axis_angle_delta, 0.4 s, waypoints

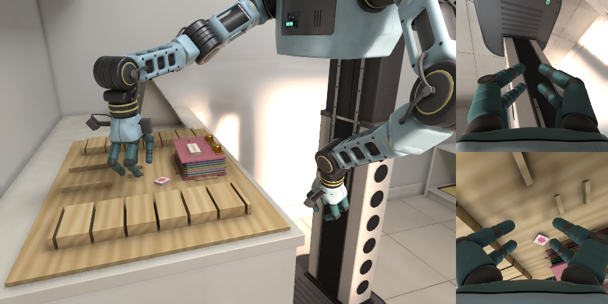R 554 -37 853, -7 -7 -100, -56 -82 10, 52, tips 18 -31 115, 19 37 122, -19 36 121, -19 -32 118. L 74 87 679, -31 -35 -88, 22 -93 29, 19, tips 19 18 131, 19 -18 131, -19 -18 131, -19 18 131. Base. Camera 668 664 1140, -42 -84 -34, -89 45 -2

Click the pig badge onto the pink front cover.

right position: -1.8 0.6 -1.5; rotation: 0.03 -0.03 -1.00 56.4; gripper: 3.7; thumb: 0.0 0.5 -0.5; index: 0.0 -1.1 -1.2; middle: 0.0 -1.0 -1.1; ring: 0.0 0.7 -0.7
left position: 0.0 0.0 0.0; rotation: 1.00 -0.09 0.04 0.1; gripper: 2.0; thumb: 0.0 0.0 0.0; index: 0.0 0.0 0.0; middle: 0.0 0.0 0.0; ring: 0.0 0.0 -0.1
base: 0.0 0.0 0.0
